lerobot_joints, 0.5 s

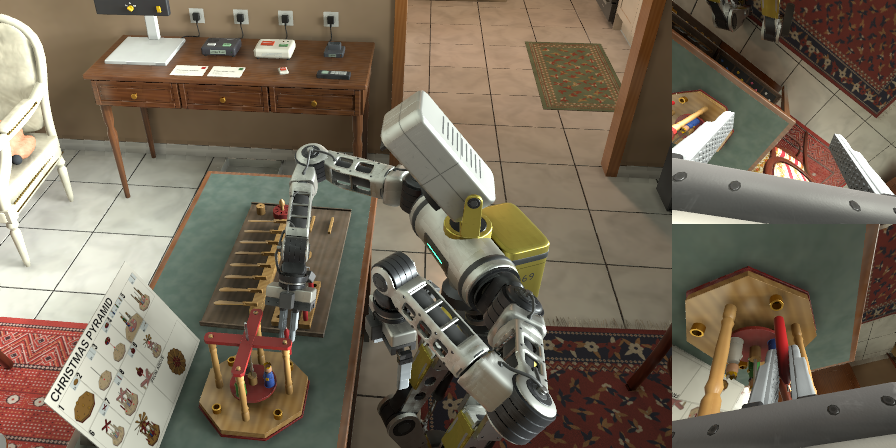R joints 94 49 -106 117 79 -48 14, 437 -91 935, 26 42 -87, -85 53 0, 12. L joints 117 60 -80 122 -60 110 -112, 311 230 1150, 0 0 -100, 0 100 0, 110. Torso joints 418. Base. Camera 657 1003 2097, -24 -76 -60, -95 32 -2
{"right_j1.pos": 93.7, "right_j2.pos": 48.9, "right_j3.pos": -105.7, "right_j4.pos": 117.2, "right_j5.pos": 79.4, "right_j6.pos": -48.1, "right_j7.pos": 13.6, "right_grip.pos": 11, "left_j1.pos": 116.7, "left_j2.pos": 60.2, "left_j3.pos": -79.6, "left_j4.pos": 121.6, "left_j5.pos": -59.6, "left_j6.pos": 110.3, "left_j7.pos": -111.7, "left_grip.pos": 100, "t1.pos": 418.5, "forward.pos": 0.0, "left.pos": 0.0, "turn_left.pos": 0.0}

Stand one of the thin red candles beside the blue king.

{"right_j1.pos": 91.3, "right_j2.pos": 47.7, "right_j3.pos": -106.4, "right_j4.pos": 115.9, "right_j5.pos": 76.4, "right_j6.pos": -46.3, "right_j7.pos": 14.5, "right_grip.pos": 0, "left_j1.pos": 116.7, "left_j2.pos": 60.2, "left_j3.pos": -79.6, "left_j4.pos": 121.6, "left_j5.pos": -59.5, "left_j6.pos": 110.3, "left_j7.pos": -111.8, "left_grip.pos": 100, "t1.pos": 418.4, "forward.pos": -0.2, "left.pos": 0.0, "turn_left.pos": 0.0}
